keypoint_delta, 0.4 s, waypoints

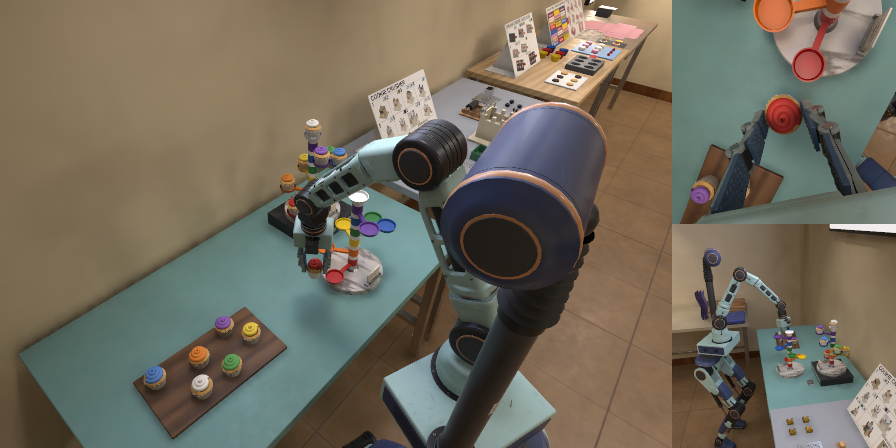R -25 845 820, 1 98 20, 100 0 -7, 46. Base. Camera 996, 3 64 76, 100 -4 0

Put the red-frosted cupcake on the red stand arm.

R547534550522500515506501482 B500500500
